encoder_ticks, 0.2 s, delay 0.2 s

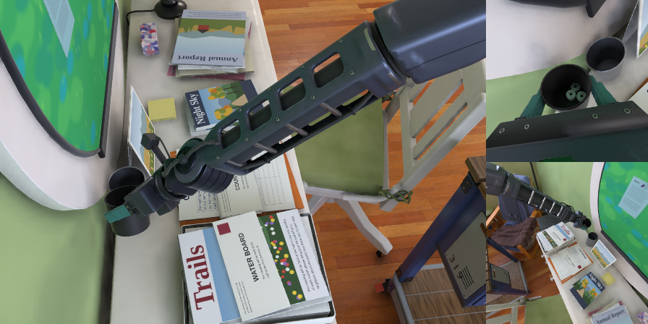R joints 4 45 0 89 -101 6 -43, 1106 -174 175, 73 -16 -67, -51 -77 -37, 75. Camera 933 286 897, -7 -59 -80, -99 12 0
2093,2557,2044,3056,893,2117,1562,75

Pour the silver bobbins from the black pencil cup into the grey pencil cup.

2211,2560,2176,3056,708,2086,1651,65
